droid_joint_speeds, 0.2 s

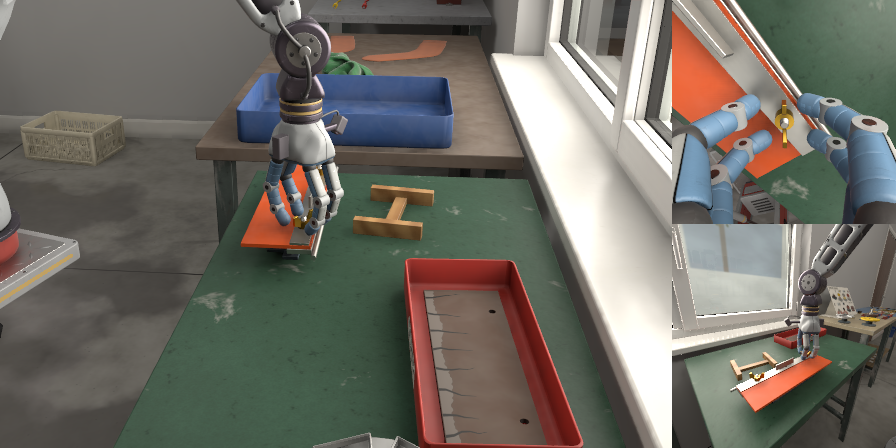R joints 57 28 117 0 35 51, 562 -407 68, 0 0 -100, -31 -95 0, 31, tips 19 -28 147, 18 19 147, -18 29 147, -18 -20 147. Torso joints 350. Base. Camera -380 -846 532, 84 35 -42, 38 -92 0

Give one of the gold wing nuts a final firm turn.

[0.00, 0.00, 0.00, 0.00, 0.00, 0.00, 0.80, 0.000, 0.011, 0.000, 0.000, 0.000, 0.000, 0.000, -0.016, 0.000, 0.000, 0.000, 0.000, 0.000, 0.000, 0.000, 0.00]
